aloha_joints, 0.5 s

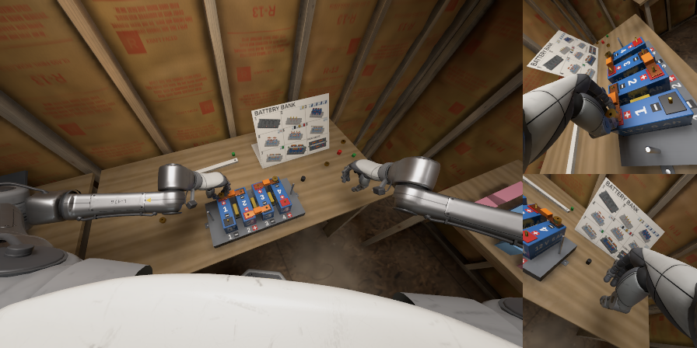R joints 25 78 -58 131 30 -44 51, 504 -299 193, 0 0 -100, 90 44 0, 28, tips 15 29 134, 26 73 135, 7 73 135, -11 43 71. L joints 27 68 -70 131 23 -42 37, 444 203 127, 0 1 -100, -67 74 1, 14, tips 16 -35 133, 23 -67 135, 5 -64 134, -11 -45 63. Torso joints 923. Base. Head 5 55. Camera 125 7 761, 57 5 -82, 9 -100 0
[0.464, 1.180, -1.227, 2.294, 0.402, -0.738, 0.652, 0.14, 0.016, -0.035, 0.133, 0.023, -0.067, 0.135, 0.005, -0.064, 0.134, -0.011, -0.045, 0.063, 0.441, 1.366, -1.017, 2.288, 0.527, -0.766, 0.888, 0.27, 0.015, 0.029, 0.134, 0.026, 0.073, 0.135, 0.007, 0.073, 0.135, -0.011, 0.043, 0.071, 0.923, 0.000, 0.000, 0.000, 0.093, 0.961]

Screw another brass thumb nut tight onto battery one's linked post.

[1.157, 1.207, -1.809, 2.174, 1.515, -0.391, -0.615, 0.00, 0.017, -0.064, 0.121, 0.023, -0.050, 0.128, 0.006, -0.053, 0.129, -0.011, -0.046, 0.060, 0.440, 1.370, -1.015, 2.293, 0.526, -0.766, 0.890, 0.27, 0.014, 0.028, 0.134, 0.026, 0.073, 0.135, 0.007, 0.073, 0.135, -0.011, 0.043, 0.072, 0.923, 0.000, 0.000, 0.000, 0.095, 0.961]
